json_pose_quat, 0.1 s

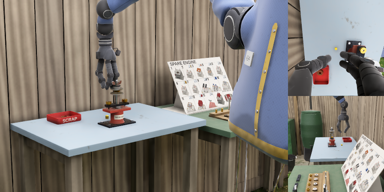R 422 -947 961, -2 4 -100, -44 90 4, 24, tips 0 -25 177, 15 21 178, -15 22 178. Base. Camera 772 1176 1322, -24 -95 -19, -97 24 1
{"arm": {"position": [0.422, -0.947, 0.961], "rotation": [0.004, 0.224, -0.974, -0.019], "gripper": 0.024, "thumb": [0.000, -0.025, 0.177], "index": [0.015, 0.021, 0.178], "middle": [-0.015, 0.022, 0.178]}, "base": [0.000, 0.000, 0.000]}

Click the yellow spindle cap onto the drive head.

{"arm": {"position": [0.421, -0.948, 0.911], "rotation": [0.005, 0.224, -0.974, -0.018], "gripper": 0.019, "thumb": [0.000, -0.024, 0.176], "index": [0.015, 0.018, 0.178], "middle": [-0.015, 0.019, 0.178]}}
